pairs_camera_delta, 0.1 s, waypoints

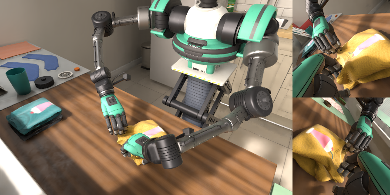R -101 121 746, 8 90 43, 46 35 -82, 29, tips 15 25 125, 21 69 125, 4 69 126, -12 70 122, -28 72 109. L -21 197 637, -11 72 69, 61 60 -53, 32, tips 15 -23 124, 21 -71 126, 4 -71 125, -13 -71 122, -28 -73 109. Base. Camera 563, 0 -82 -58

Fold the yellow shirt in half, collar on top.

R: position x=+3 y=-9 z=-5 rotation rx=+0.0 ry=+0.2 rz=-0.3 grip=+7 thumb thumb_x=+0 thumb_y=-4 thumb_z=+0 index index_x=+0 index_y=+3 index_z=+0 middle middle_x=+0 middle_y=+3 middle_z=+0 ring ring_x=+0 ring_y=+3 ring_z=+0 little little_x=+0 little_y=+3 little_z=+0 | L: position x=+3 y=-9 z=-6 rotation rx=-0.1 ry=+0.1 rz=-0.1 grip=+6 thumb thumb_x=+0 thumb_y=+3 thumb_z=+0 index index_x=+0 index_y=-2 index_z=+0 middle middle_x=+0 middle_y=-3 middle_z=+0 ring ring_x=+0 ring_y=-3 ring_z=+0 little little_x=+0 little_y=-3 little_z=+0 | base forward=+0 left=+0 turn_left=+0.0
